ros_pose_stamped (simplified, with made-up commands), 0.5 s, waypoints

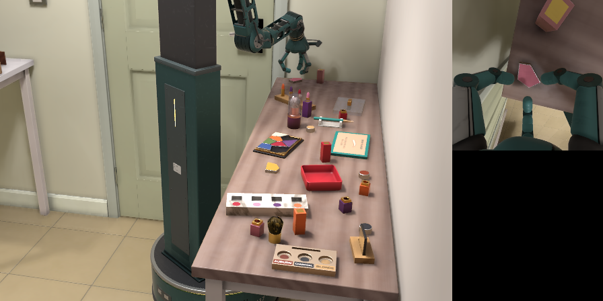R 505 79 40, 3 0 -100, -90 -43 -3, 49, tips 0 -33 137, 28 16 138, -28 16 137. Base. Camera -1196 -1490 710, 59 70 -41, 77 -64 0
pose: {position: {x: 0.5045, y: 0.0788, z: 0.0403}, orientation: {x: -0.845, y: 0.534, z: -0.013, w: 0.008}}
gripper: {position: 0.0488}
thumb: {thumb_x: 0.0000, thumb_y: -0.0332, thumb_z: 0.1371}
index: {index_x: 0.0284, index_y: 0.0164, index_z: 0.1375}
middle: {middle_x: -0.0278, middle_y: 0.0160, middle_z: 0.1372}
base: {forward: 0.0000, left: 0.0000, turn_left: 0.000}

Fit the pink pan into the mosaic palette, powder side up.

pose: {position: {x: 0.5031, y: 0.0850, z: 0.0283}, orientation: {x: -0.820, y: 0.573, z: -0.001, w: 0.001}}
thumb: {thumb_x: 0.0000, thumb_y: -0.0328, thumb_z: 0.1378}
index: {index_x: 0.0287, index_y: 0.0164, index_z: 0.1376}
middle: {middle_x: -0.0281, middle_y: 0.0161, middle_z: 0.1373}
